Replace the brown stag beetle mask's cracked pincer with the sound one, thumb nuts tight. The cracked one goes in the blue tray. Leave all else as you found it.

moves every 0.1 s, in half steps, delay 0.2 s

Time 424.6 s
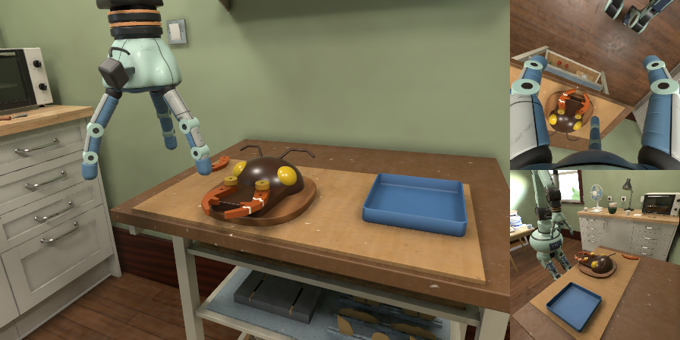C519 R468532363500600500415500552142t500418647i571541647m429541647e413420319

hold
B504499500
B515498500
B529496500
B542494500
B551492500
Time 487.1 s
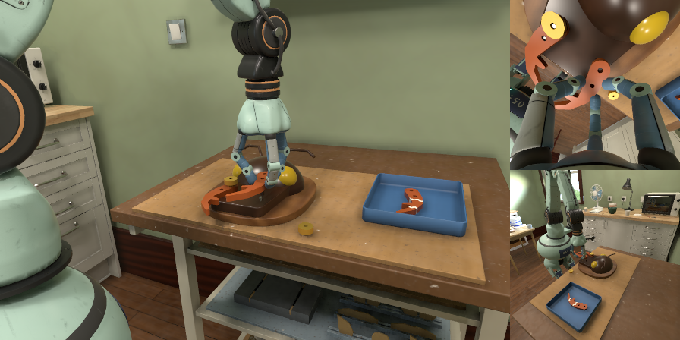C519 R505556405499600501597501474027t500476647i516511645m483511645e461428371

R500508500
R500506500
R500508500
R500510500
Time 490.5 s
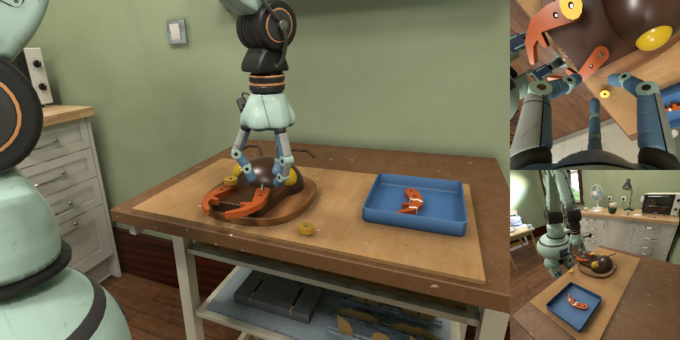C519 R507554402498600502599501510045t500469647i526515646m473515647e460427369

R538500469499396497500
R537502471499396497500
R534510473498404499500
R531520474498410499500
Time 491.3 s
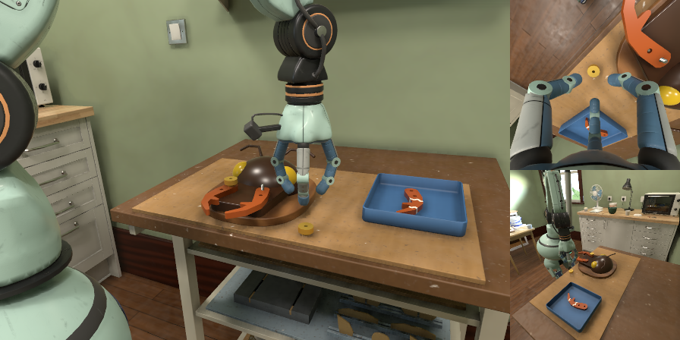C519 R521557391500600500517500599045t500469647i526515646m473515647e469430368

R500518500
R500506500
hold
hold
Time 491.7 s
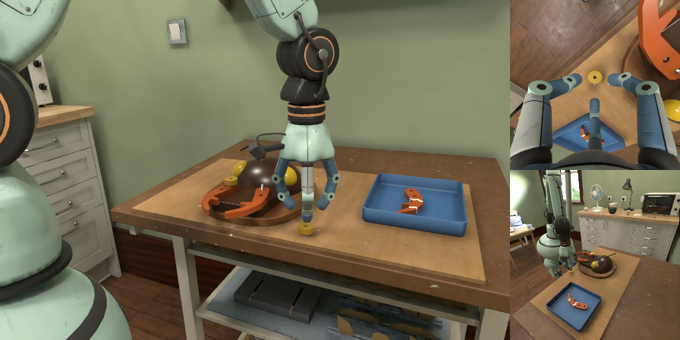C519 R522565391500600500510500600045t500469647i526515646m473515647e474434370

hold
R498510499
R498522499
R500528500
R500526500
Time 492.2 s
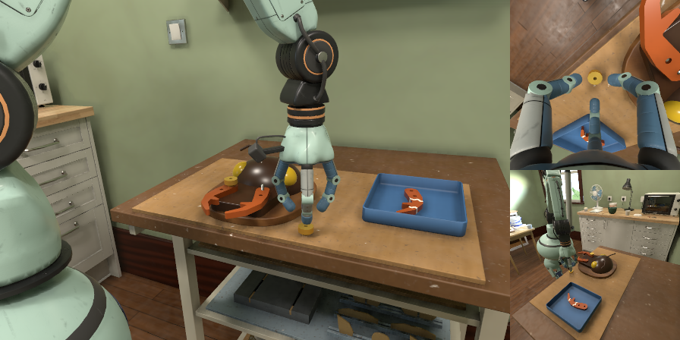C519 R522566391500600500510500599045t500469647i526515646m473515647e474434370

R500524500
R500520500
R500516500
R498512499
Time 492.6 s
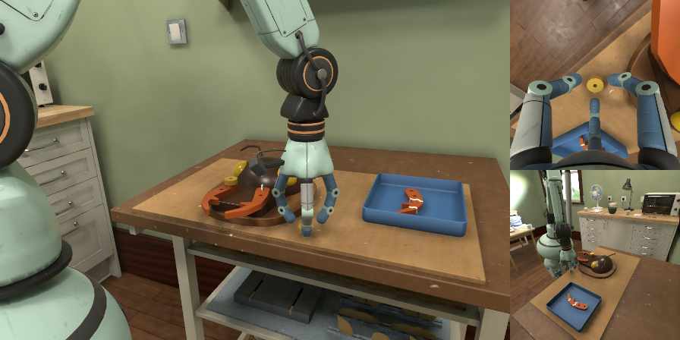C519 R522572391500600500510500599045t500469647i526515646m473515647e478437372

R500506500
hold
hold
hold
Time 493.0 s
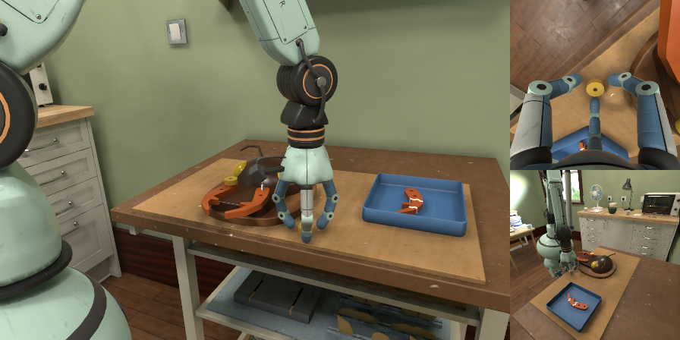C519 R522574391500600500510500599045t500469647i526515646m473515647e479438373

hold
Rt500506500i496497500m505498500
hold
Rt500506500m505497500
Rt500506500i496497500m505497500
Rt500506500i496498500m505497500
Rt500506500i496498500m505497500
